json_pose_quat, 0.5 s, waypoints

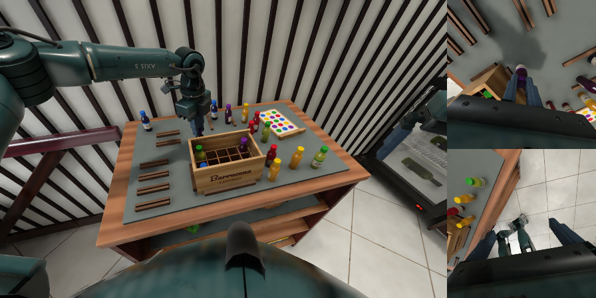R 336 -335 231, 0 0 -100, -43 -90 0, 110. L 543 129 114, 0 0 -100, 91 -42 0, 18. Base. Head 5 45. Camera 111 7 466, 70 6 -71, 9 -100 0
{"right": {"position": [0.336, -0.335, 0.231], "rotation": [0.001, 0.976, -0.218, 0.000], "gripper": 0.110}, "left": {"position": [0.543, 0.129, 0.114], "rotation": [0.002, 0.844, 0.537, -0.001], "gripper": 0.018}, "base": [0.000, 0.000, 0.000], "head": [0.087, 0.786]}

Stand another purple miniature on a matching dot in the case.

{"right": {"position": [0.335, -0.336, 0.231]}, "left": {"position": [0.521, 0.116, 0.220], "gripper": 0.000}, "head": [0.085, 0.786]}
